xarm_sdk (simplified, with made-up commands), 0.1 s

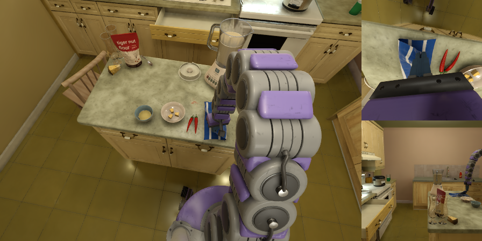R 445 121 1031, 0 -1 -100, -48 88 -1, 2. Base. Camera 36 164 1784, 46 16 -87, 32 -95 0
arm.set_servo_cartesian([444.6, 121.1, 1031.2, -179.4, -0.2, -151.2])
arm.set_gripper_position(21)
base.move(0.0, 0.0, 0.0)

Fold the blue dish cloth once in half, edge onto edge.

arm.set_servo_cartesian([449.7, 117.7, 1044.0, -179.3, -0.3, -151.1])
arm.set_gripper_position(4)
